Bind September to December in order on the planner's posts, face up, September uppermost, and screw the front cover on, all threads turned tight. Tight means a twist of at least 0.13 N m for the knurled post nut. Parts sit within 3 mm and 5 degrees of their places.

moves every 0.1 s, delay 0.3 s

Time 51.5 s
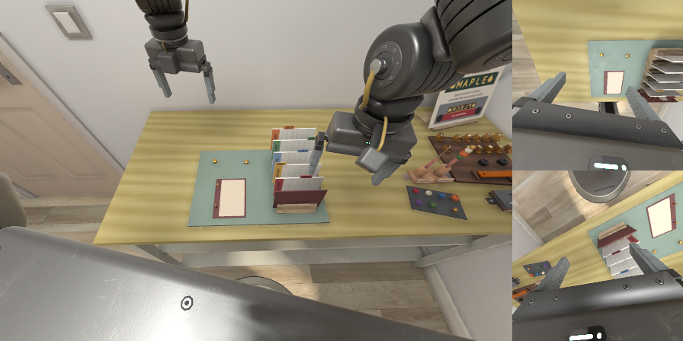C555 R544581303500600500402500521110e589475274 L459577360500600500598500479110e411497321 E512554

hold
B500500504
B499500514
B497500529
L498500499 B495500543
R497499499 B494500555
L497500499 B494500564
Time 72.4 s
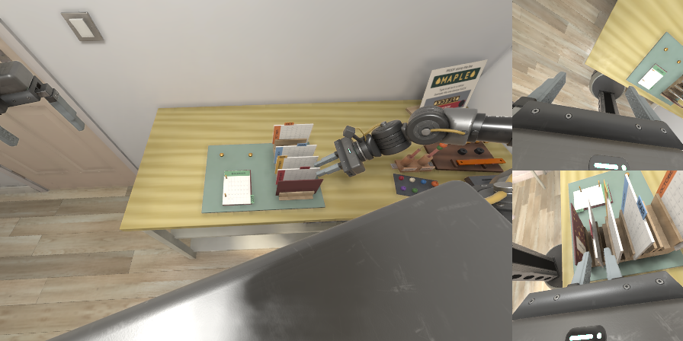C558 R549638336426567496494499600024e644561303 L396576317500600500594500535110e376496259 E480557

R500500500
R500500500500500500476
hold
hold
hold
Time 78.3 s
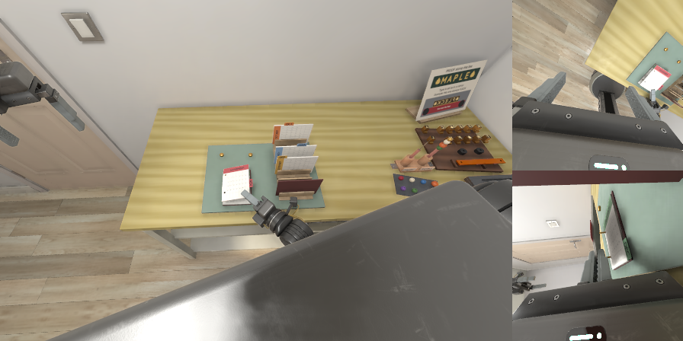C558 R491651321429516569524597501004e599636251 L396576317500600500594500535110e376496259 E480557

hold
R500500500500500500535
hold
hold
hold
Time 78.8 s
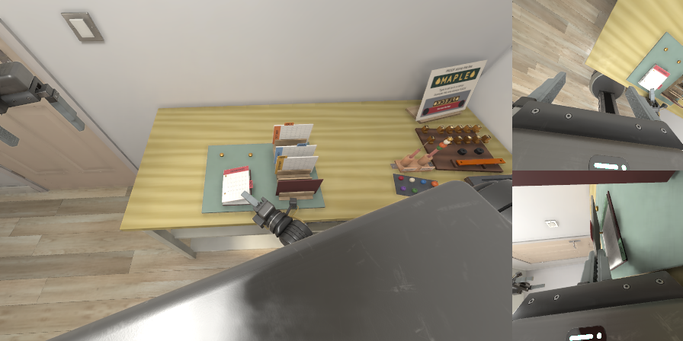C558 R491652321429517569524597501004e599636251 L396576317500600500594500535110e376496259 E480557

hold
hold
R501500498
R507498493
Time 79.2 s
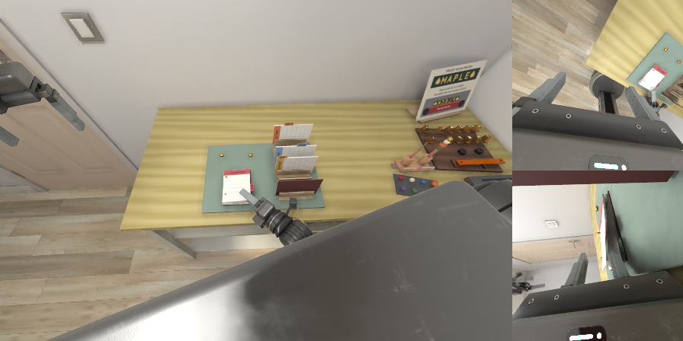C558 R491652321429517569524597501039e599636251 L396576317500600500594500535110e376496259 E480557

R514496486
R520491482501499499500
R521485482502497498500
R518471489506493495500
R514459498509490492500
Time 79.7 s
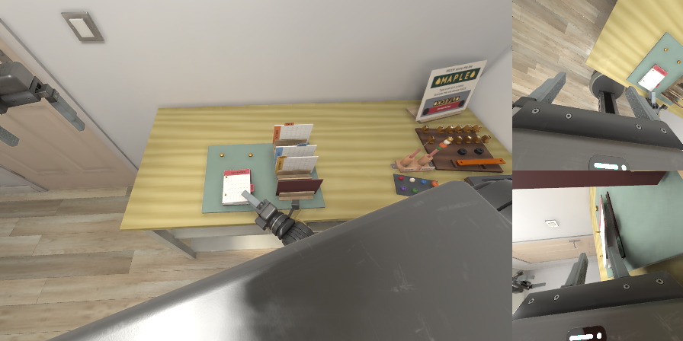C558 R495651318429517569524597501039e604633248 L396576317500600500594500535110e376496259 E480557

R512454505511488491500
R514455509512487491500
R517460513513487491500
R521466518512488491497
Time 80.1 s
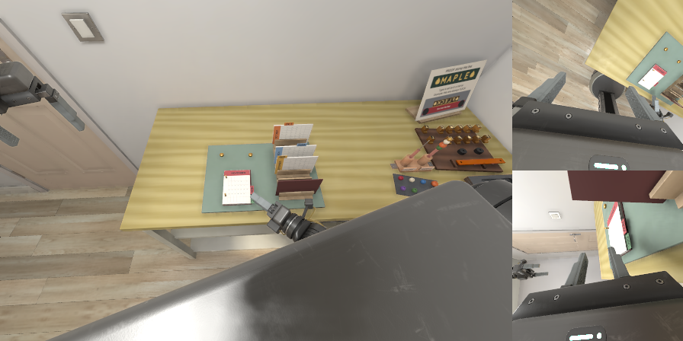C558 R501638314424517563531594512039e616627254 L396576317500600500594500535110e376496259 E480557

R525472525512488491500
R529478530512488491497
R531483535513487491500
R533485536513487491500
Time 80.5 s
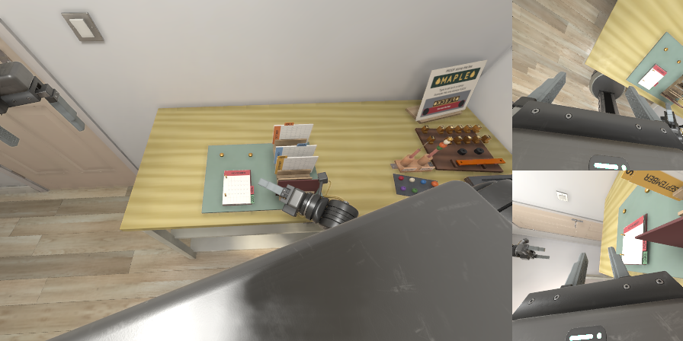C558 R509623320416517552539586534036e631611274 L396576317500600500594500535110e376496259 E480557

R533485536513488491500
R533485536512488491497
R533485536512488492500
R533486537512488491500
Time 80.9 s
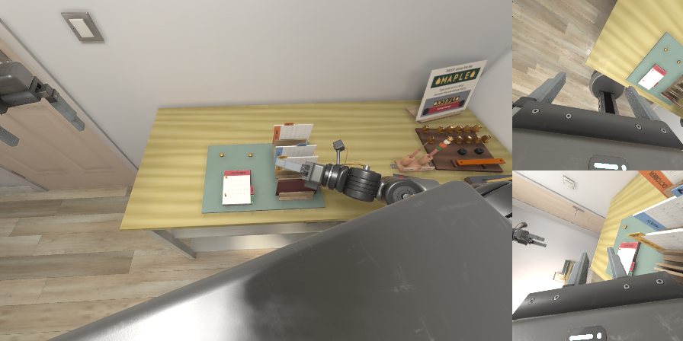C558 R521616334411520540541573555035e643583291 L396576317500600500594500535110e376496259 E480557

R534486537513488491500
R533486536513488491500
R531489534513488491500
R528492531512488490497
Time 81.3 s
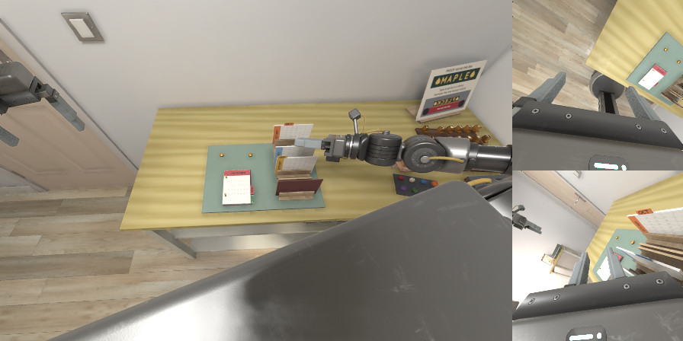C558 R534611349408525529538557573032e647564296 L396576317500600500594500535110e376496259 E480557

R524496527511488490500
R520500523510487489500
R517505519510487489500
R514508516510487489500
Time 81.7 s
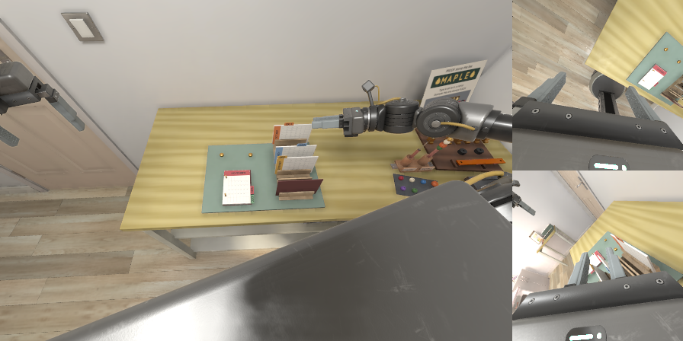C558 R547607362407533518531538587031e646561299 L396576317500600500594500535110e376496259 E480557

R511511512509488488500
R509513510509488487500
R509515509509487487500
R508515509509487487500
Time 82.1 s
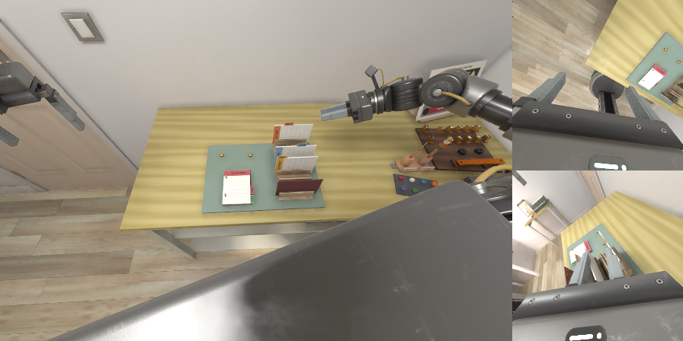C558 R553609369411544507519522596029e641568306 L396576317500600500594500535110e376496259 E480557

R506516509509487487500
R503518508509488488500
R497517505506492491500
R493515502503496495500
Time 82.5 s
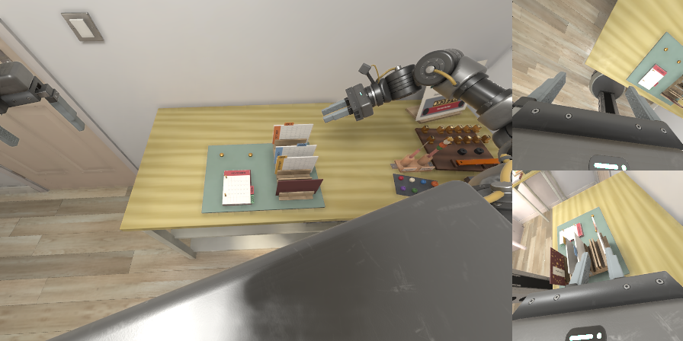C558 R557614373419559499504507600029e634569315 L396576317500600500594500535110e376496259 E480557

R493509500
hold
hold
hold
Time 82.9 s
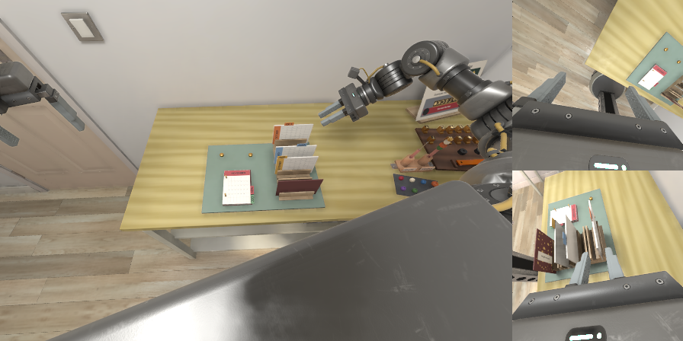C558 R556621375426567496495500600029e629571320 L396576317500600500594500535110e376496259 E480557

R495505499
R489511499
R484515498
R482516499501500500500
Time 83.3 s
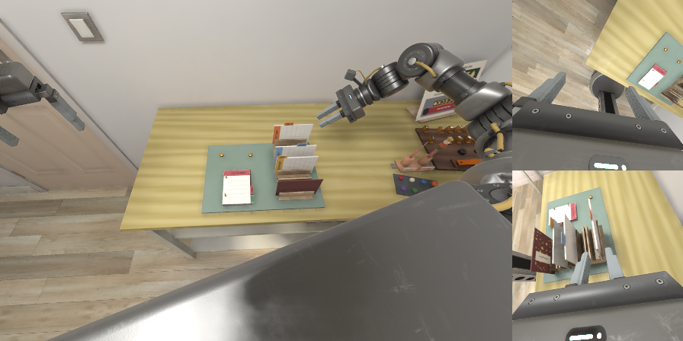C558 R554621375426567496495500600029e629571320 L396576317500600500594500535110e376496259 E480557

R484514499
R488511499
R493505499
R497502499
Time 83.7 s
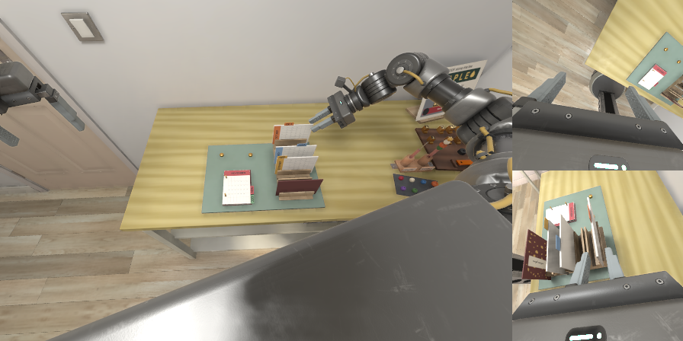C558 R548628374426567496494499600029e627575321 L396576317500600500594500535110e376496259 E480557

hold
R500500500500500500472
hold
hold
hold
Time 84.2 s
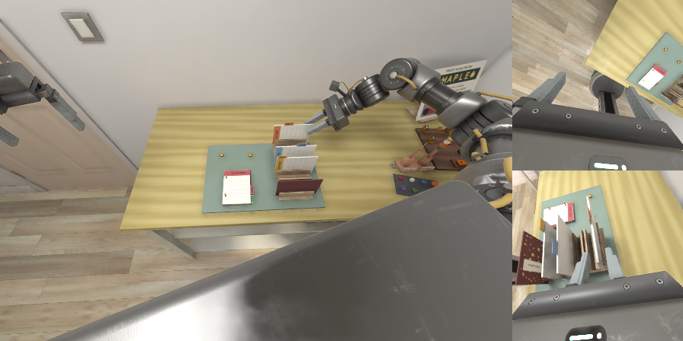C558 R546629374426567497495499600029e626577322 L396576317500600500594500535110e376496259 E480557

hold
hold
hold
hold
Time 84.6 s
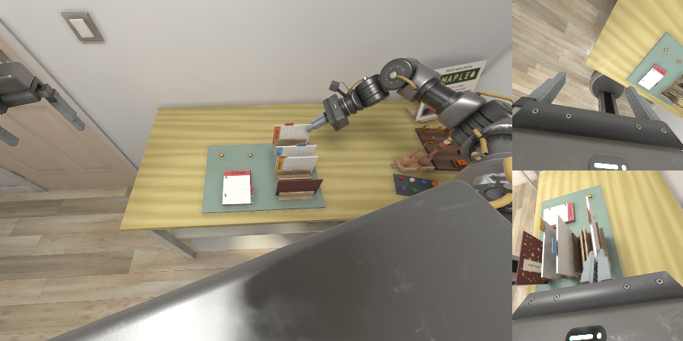C558 R546629374426567496495499600004e626577322 L396576317500600500594500535110e376496259 E480557

R500489500
R501477500
R502465498500501500500
R504460493500504501500
R512459483499508503500
R519461472496512506500
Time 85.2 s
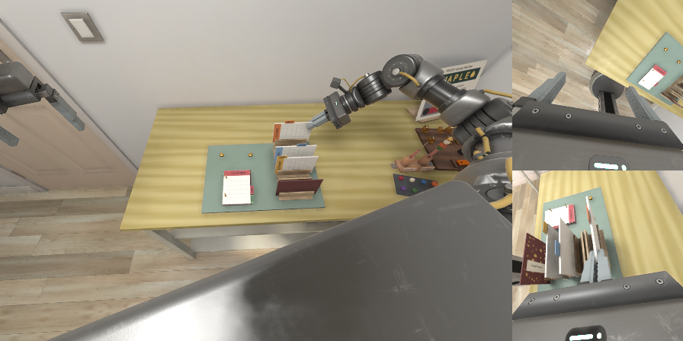C558 R546623374426567497495499600004e627573321 L396576317500600500594500535110e376496259 E480557

R520465465492512509500
R516469463489510511500
R508476466486508512500
R502483470485507512500
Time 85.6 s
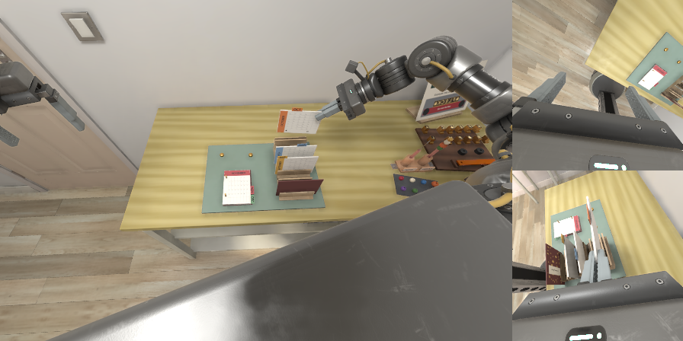C558 R552608367423564504508502600004e641563308 L396576317500600500594500535110e376496259 E480557

R497490473486507512500
R494494475486508512500
R491497476486508513500
R488500478487509513500
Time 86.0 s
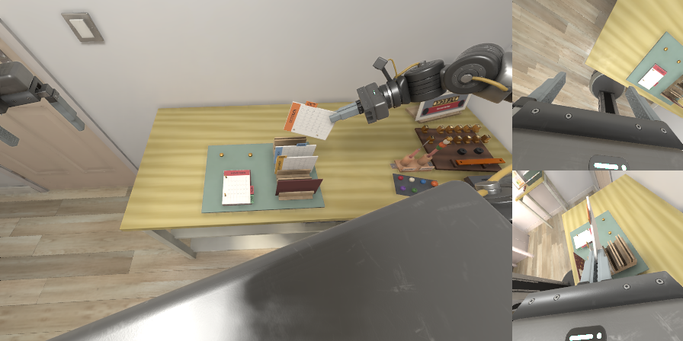C558 R554599354414552503517523596004e648547296 L396576317500600500594500535110e376496259 E480557

R483504480488510512500
R477507481488512511500
R471511482489513510500
R467515483490515509500
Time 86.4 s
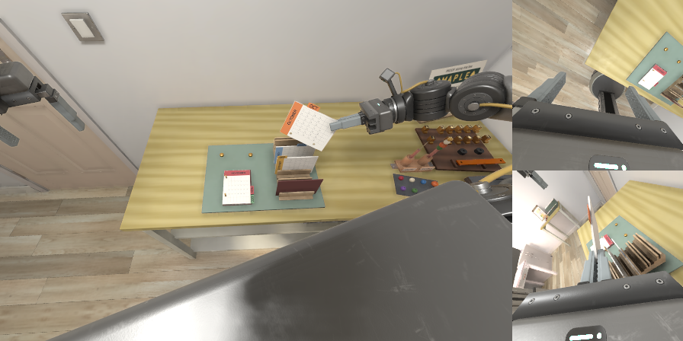C558 R550598344407537505522543587004e649541293 L396576317500600500594500535110e376496259 E480557

R465518484491516509500
R464518484492516509500
R464519484491516508500
R464519484491516508500
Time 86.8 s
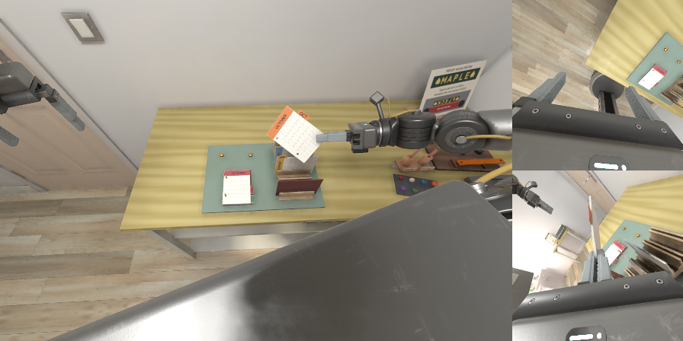C558 R539603337405526518531559574004e648551295 L396576317500600500594500535110e376496259 E480557

R465519483491516508500
R465519484491516509500
R465519484491516509500e468582488
R464520484491516508500e459585478
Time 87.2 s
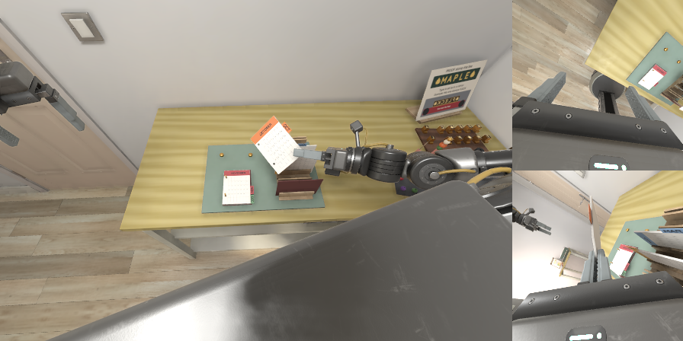C558 R524611331409518537538572559004e643576297 L396576317500600500594500535110e376496259 E480557

R464520483491516508500e452585466
R465520484491515508500
R467523486490514509500
R469526490489513509500
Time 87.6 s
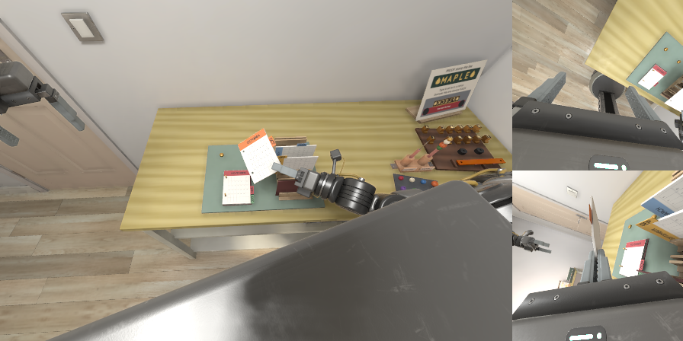C558 R510619325417514554540582540004e628609289 L396576317500600500594500535110e376496259 E480557

R473532496487511510500
R478535502486508510500
R484535505487505509500
R489532504489503506500
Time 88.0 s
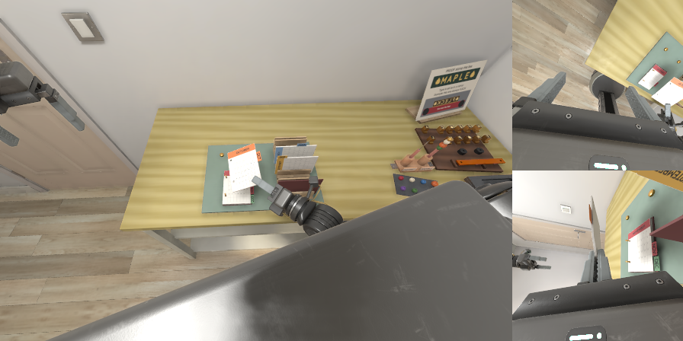C558 R497629320427513567535591520004e608630273 L396576317500600500594500535110e376496259 E480557

R494526502493501504500
R497520501
R499512500
hold
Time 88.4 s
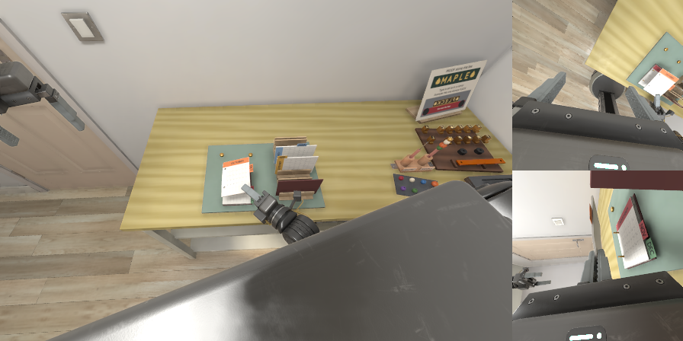C558 R491642321430517569525597503004e602634271 L396576317500600500594500535110e376496259 E480557

hold
hold
R501504500
R502508500
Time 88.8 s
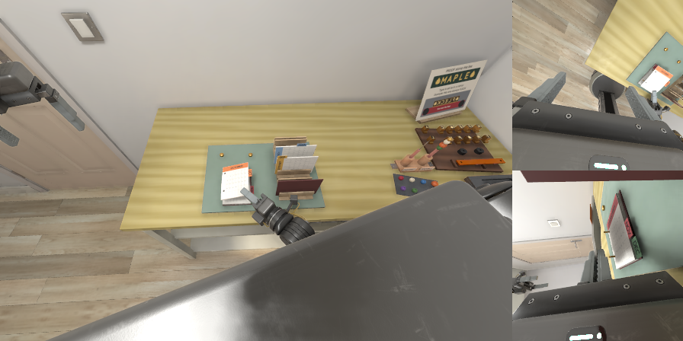C558 R491646321430517569525597501004e602634271 L396576317500600500594500535110e376496259 E480557

R501510500
R501510500
R500509500
R500508500
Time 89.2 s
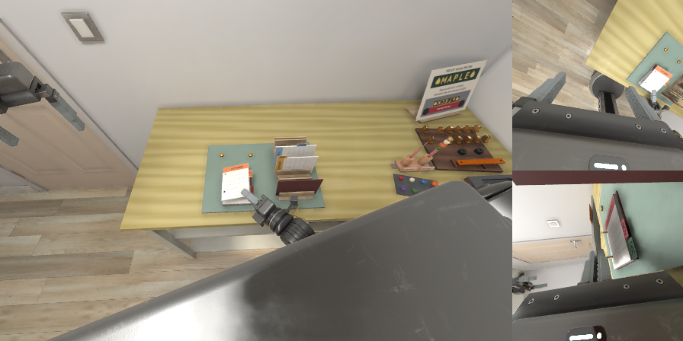C558 R491649321430517569525597501004e602634271 L396576317500600500594500535110e376496259 E480557

R500505500
hold
hold
hold
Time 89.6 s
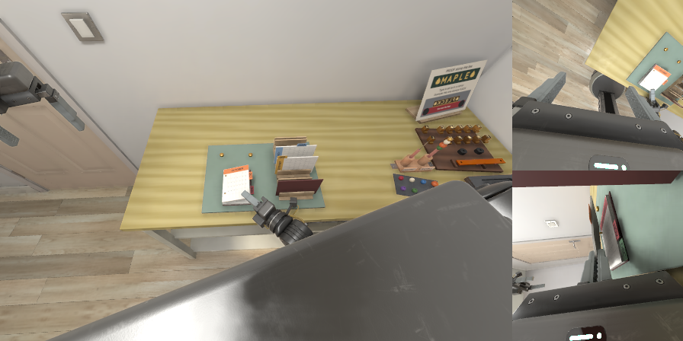C558 R491652321429517569524597501004e602634271 L396576317500600500594500535110e376496259 E480557

R500500500500500500525
hold
hold
hold
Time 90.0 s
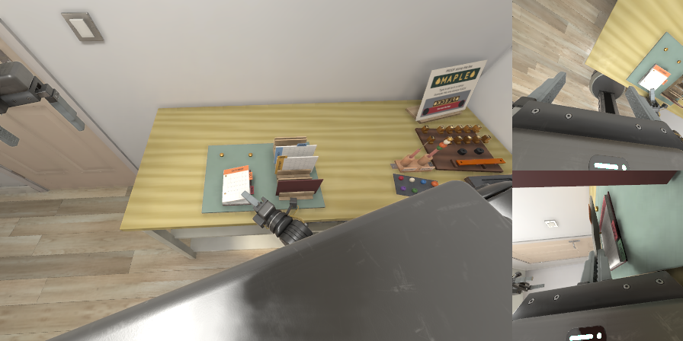C558 R491652321429517569525597501004e602634271 L396576317500600500594500535110e376496259 E480557

hold
hold
R504499496
R510497489e510496497
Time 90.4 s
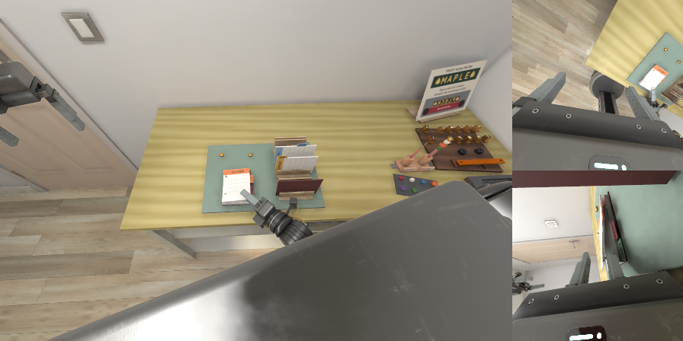C558 R491652321429517569525597501029e602634271 L396576317500600500594500535110e376496259 E480557

R518494483500499500500
R523491480502498499500
R524485483505496497500
R523479488509492495500
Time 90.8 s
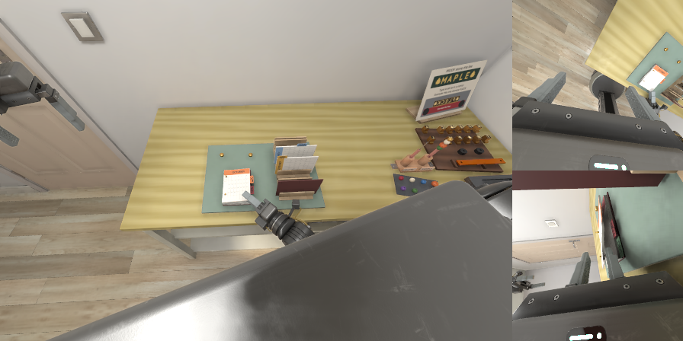C558 R495651318429517568525597501029e606632269 L396576317500600500594500535110e376496259 E480557

R522473493512489494500
R522472495514488494500
R522472496514487493500
R523474498513487493500
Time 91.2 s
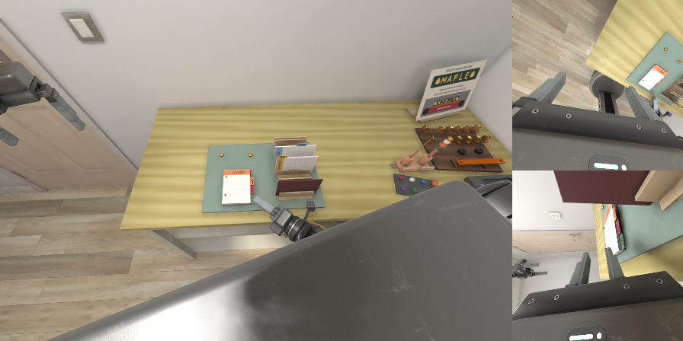C558 R504643313424515563530594514029e618624271 L396576318500600500594500535110e376496259 E480557

R524475502513487492500
R525478506512487492500
R527480511512487491500
R529484516511487490500
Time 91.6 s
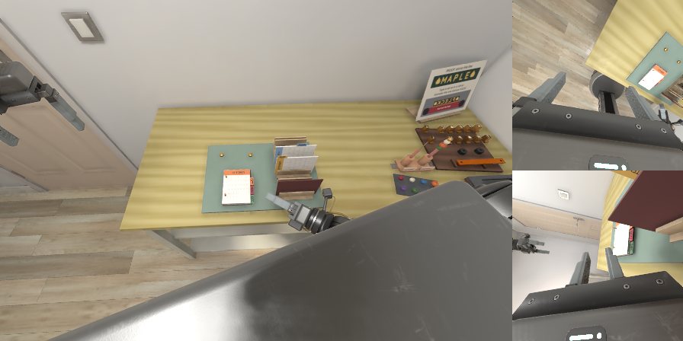C558 R514633312415512551535586537029e632608281 L396576317500600500594500535110e376496259 E480557

R531486520510487489500
R532488524509487489500
R533488526510488489497
R534489527510488489497
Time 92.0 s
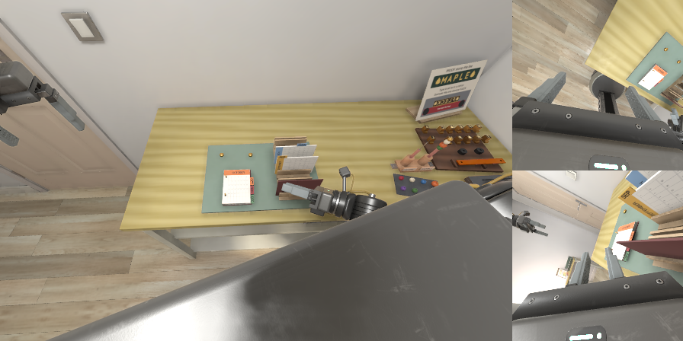C558 R525626317409517538537574556029e643583291 L396576317500600500594500535110e376496259 E480557

R534490527509487488500
R533490527509487488500
R532491526510487489500
R529493523510487489500
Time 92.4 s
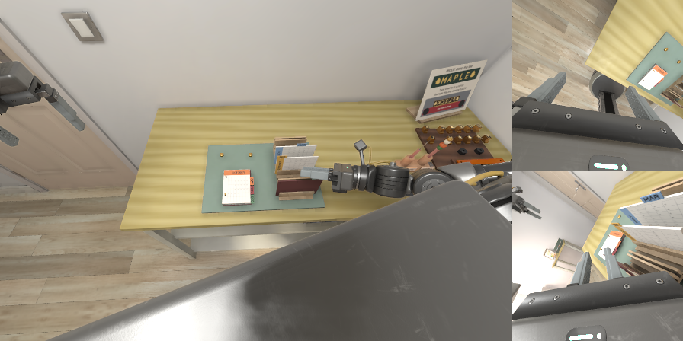C558 R538621328407528525537560571026e648560295 L396576317500600500594500535110e376496259 E480557

R525496520510487489500
R521498517510488489500
R518501514511488490500
R515503511511487490500
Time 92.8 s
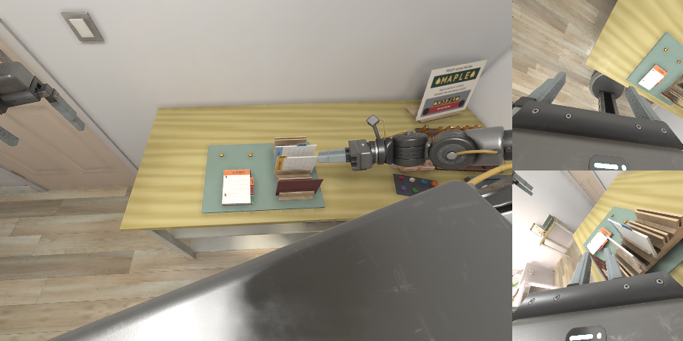C558 R550618337409539512531544584026e649548294 L396576317500600500594500535110e376496259 E480557

R512506509511487490500
R509507507512487490500
R507508506512487491500
R506509505512487491500
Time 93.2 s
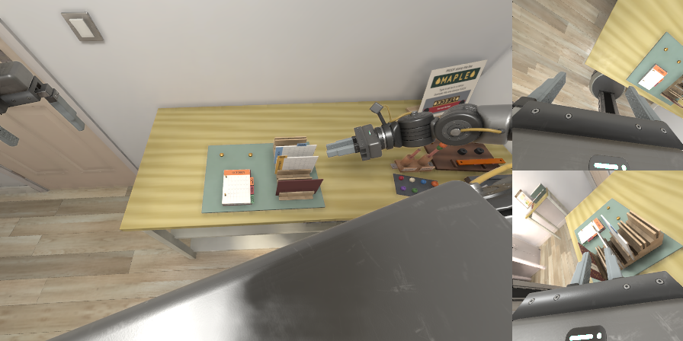C558 R556619342414550504520527594026e648547295 L396576317500600500594500535110e376496259 E480557

R505511504511487491500
R503512505511487490500
R498513504509489492500
R492513502506494495500
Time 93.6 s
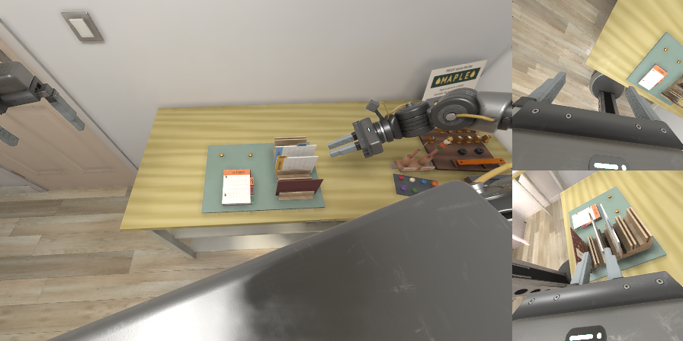C558 R559623345420561498505509599026e647552297 L396576317500600500594500535110e376496259 E480557

R491511500503497498500
R495506499501499499500
hold
hold
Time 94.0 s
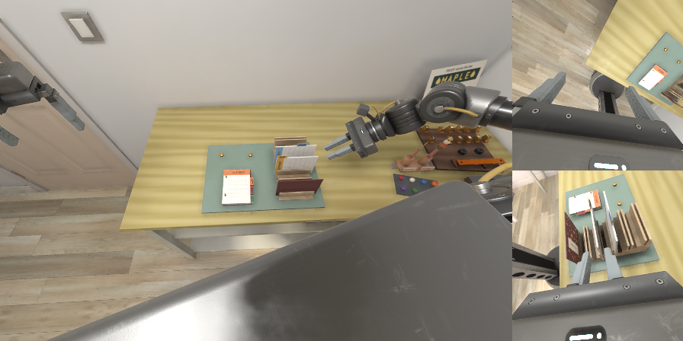C558 R557628345426567496494500600026e645560300 L396576317500600500594500535110e376496259 E480557

hold
R494505500
R488510500
R483515499
R481516499
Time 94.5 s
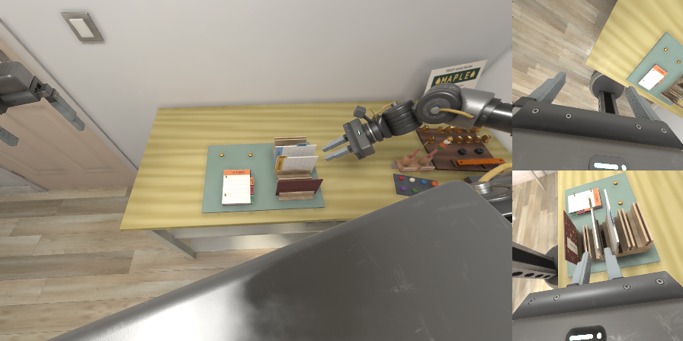C558 R557629346426567496494500600026e645561301 L396576317500600500594500535110e376496259 E480557

R484514499
R488510499
R493505499
hold
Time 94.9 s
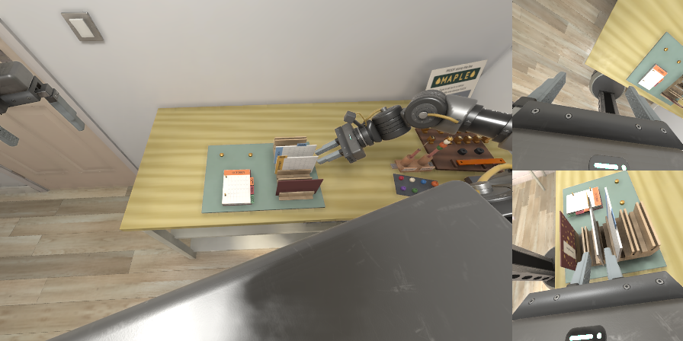C558 R550634345426567496494500600026e642569304 L396576317500600500594500535110e376496259 E480557

hold
R500500500500500500475
hold
hold
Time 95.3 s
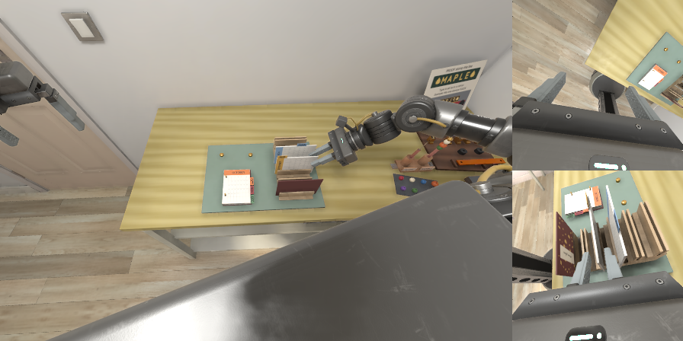C558 R548637345426567496494500600026e641571304 L396576317500600500594500535110e376496259 E480557

hold
hold
hold
R501488500
